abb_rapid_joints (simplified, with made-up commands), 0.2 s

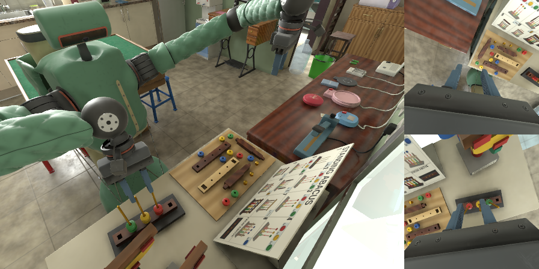R joints 134 56 -113 132 -85 86 90, 604 -244 224, 35 -12 -93, -32 -95 0, 37. L joints 123 53 -95 99 113 -108 48, 717 328 365, 0 0 -100, 0 -100 0, 44. Torso joints 451. Camera 876 -355 675, -41 58 -70, 81 58 0
T_ROB_R: MoveAbsJ [133.8,56.4,-112.8,131.5,-85.0,85.9,89.9], v10, fine, tool0;
T_ROB_R: g_MoveTo 36.8;
T_ROB_L: MoveAbsJ [123.3,53.5,-95.4,98.6,112.9,-107.6,47.7], v10, fine, tool0;
T_ROB_L: g_MoveTo 44.0;
Set_torso [450.5];

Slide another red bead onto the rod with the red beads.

T_ROB_R: MoveAbsJ [130.8,48.7,-112.7,127.1,-86.3,83.0,93.2], v400, fine, tool0;
T_ROB_L: MoveAbsJ [123.4,53.6,-95.4,98.7,113.0,-107.7,47.8], v10, fine, tool0;
